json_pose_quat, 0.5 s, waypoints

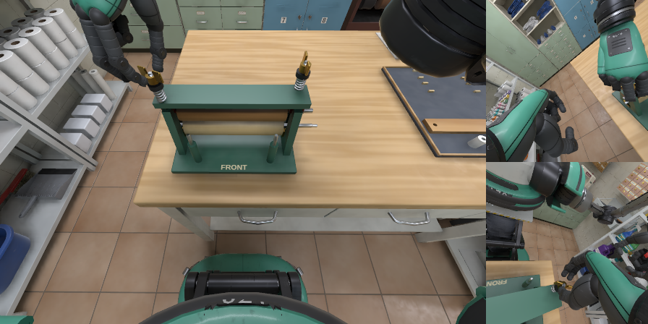R 438 144 215, 0 1 -100, -79 61 0, 20, tips 16 31 123, 23 66 125, 6 66 124, -10 40 65, -21 39 59. L 421 308 279, 1 0 -100, -100 0 -1, 18, tips 17 -24 107, 17 -70 107, 6 -43 74, -10 -40 66, -21 -39 60. Base. Head 0 46. Camera 179 0 380, 50 0 -86, 0 -100 0
{"right": {"position": [0.438, 0.144, 0.215], "rotation": [0.001, -0.440, 0.898, 0.003], "gripper": 0.020, "thumb": [0.016, 0.031, 0.123], "index": [0.023, 0.066, 0.125], "middle": [0.006, 0.066, 0.124], "ring": [-0.010, 0.040, 0.065], "little": [-0.021, 0.039, 0.059]}, "left": {"position": [0.421, 0.308, 0.279], "rotation": [0.003, -0.706, 0.709, -0.001], "gripper": 0.018, "thumb": [0.017, -0.024, 0.107], "index": [0.017, -0.070, 0.107], "middle": [0.006, -0.043, 0.074], "ring": [-0.010, -0.040, 0.066], "little": [-0.021, -0.039, 0.060]}, "base": [0.000, 0.000, 0.000], "head": [-0.001, 0.803]}

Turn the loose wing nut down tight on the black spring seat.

{"right": {"position": [0.437, 0.144, 0.216], "rotation": [0.001, -0.448, 0.894, 0.003], "gripper": 0.030, "thumb": [0.015, 0.024, 0.125], "index": [0.024, 0.069, 0.126], "middle": [0.006, 0.069, 0.126], "ring": [-0.010, 0.040, 0.066]}, "left": {"position": [0.420, 0.308, 0.279], "thumb": [0.016, -0.023, 0.107], "middle": [0.006, -0.043, 0.073], "ring": [-0.010, -0.040, 0.065]}}
